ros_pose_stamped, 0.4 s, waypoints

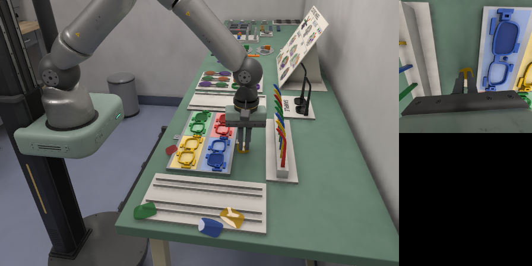R 599 -29 17, 0 0 -100, -99 -11 0, 7. Camera 623 -802 522, -17 84 -51, 98 18 -3
pose: {position: {x: 0.5991, y: -0.0292, z: 0.0171}, orientation: {x: 0.745, y: -0.668, z: 0.002, w: 0.001}}
gripper: {position: 0.0069}

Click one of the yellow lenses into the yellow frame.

pose: {position: {x: 0.6067, y: -0.0257, z: 0.0131}, orientation: {x: 0.742, y: -0.670, z: -0.001, w: 0.000}}
gripper: {position: 0.0084}
